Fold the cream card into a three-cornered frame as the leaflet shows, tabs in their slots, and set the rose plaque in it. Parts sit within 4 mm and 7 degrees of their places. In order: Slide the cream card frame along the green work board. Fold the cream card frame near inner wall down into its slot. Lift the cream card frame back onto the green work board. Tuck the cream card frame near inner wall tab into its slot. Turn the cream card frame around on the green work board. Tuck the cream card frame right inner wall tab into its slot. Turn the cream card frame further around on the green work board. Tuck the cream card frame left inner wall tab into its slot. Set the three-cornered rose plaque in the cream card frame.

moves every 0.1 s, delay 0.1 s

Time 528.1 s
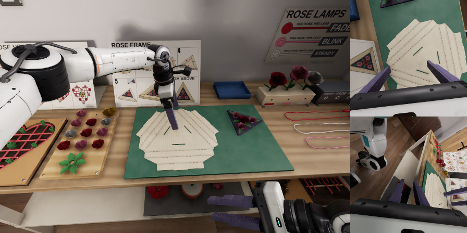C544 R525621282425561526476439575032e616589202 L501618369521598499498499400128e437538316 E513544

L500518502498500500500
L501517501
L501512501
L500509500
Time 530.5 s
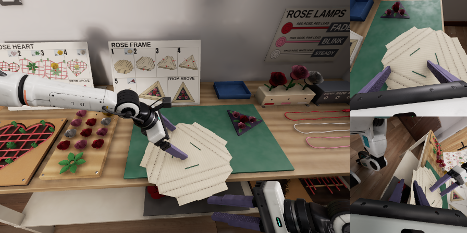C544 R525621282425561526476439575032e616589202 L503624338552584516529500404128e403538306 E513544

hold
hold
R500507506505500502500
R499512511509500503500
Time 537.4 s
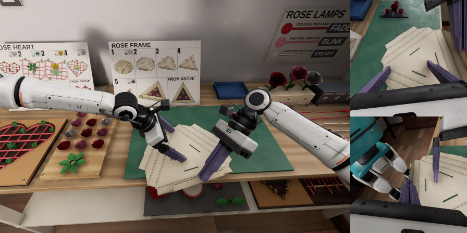C544 R520616300447571454472537589002e597571269 L503624338552584516529500404128e402538306 E513544

R500500500500500500535
hold
hold
hold
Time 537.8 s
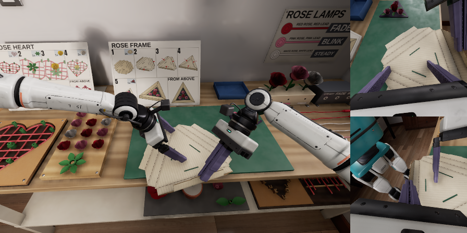C544 R520615300447571454472537589002e597571269 L503624337552584516529500404128e402538306 E513544

hold
hold
hold
R500501501
hold
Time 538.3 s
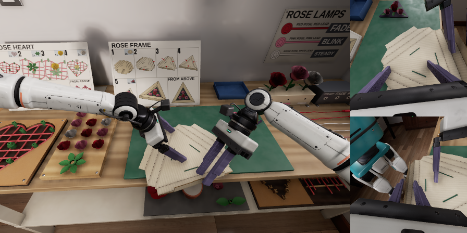C544 R520616300447571454472537589037e597571269 L503624338552584516529500404128e402538306 E513544

hold
R500498501
R498489504504500501500
R497481507508500502500
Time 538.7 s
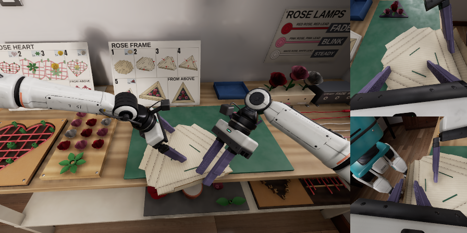C544 R519612301446572457472533590037e597571269 L503624337552584516529500404128e402538306 E513544

R498481506511500503500
R499485503513500503500
R501492497515500503500
R503497493516500503500
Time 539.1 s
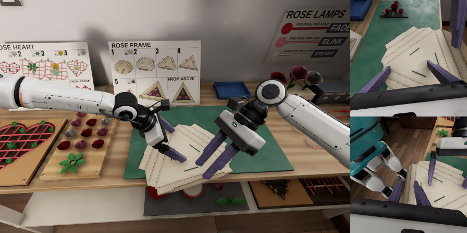C544 R520607301443578473471511595037e604569264 L503624337552584516529500404128e402538306 E513544

R503499491517500503500e524500476
R503500491517500503500
R503503490517500503500
R503505490517500503500
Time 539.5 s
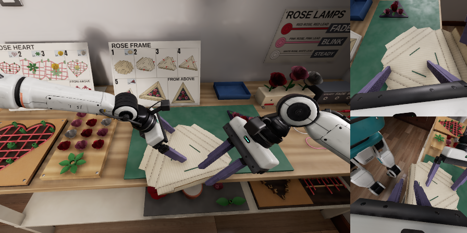C544 R521608297440580495471484594037e614570253 L503625337552584516529500404128e402538306 E513544

R503507490517500503500
R504508489517501503500
R504509489517501503500
R503510491516501503500
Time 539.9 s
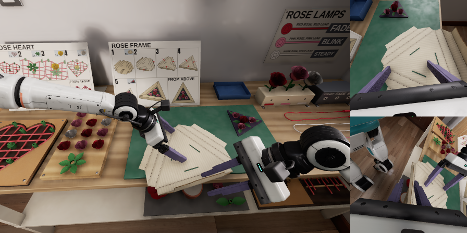C544 R522611292437575517474458587037e622572237 L503625338552584516529500404128e402538306 E513544

R501513496514500503500
R499515500510500502500
R498510506
R497503512499500500500
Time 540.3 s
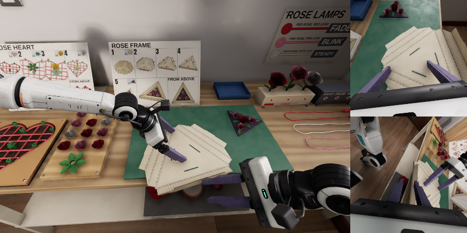C544 R522616293435571526475448581037e624573228 L503625338552584516529500404128e402538306 E513544

R496500514497500499500
R496500514497500499500
R496501511
R497503510
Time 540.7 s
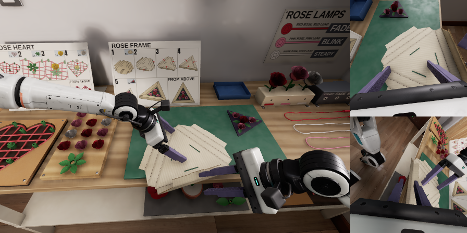C544 R521615298435573523474450583037e621575235 L503625337552584516529500404128e402538306 E513544

R497504509
R497504509
R497505509
R497507510502500500500
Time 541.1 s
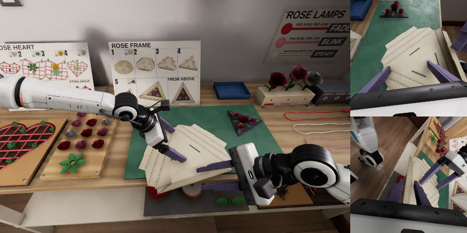C544 R519617302435573523474450583037e619577238 L503625338552584516529500404128e402538306 E513544

R497508510503500501500
R497508510503500501500
R497507510503500501500
R497507510503500501500
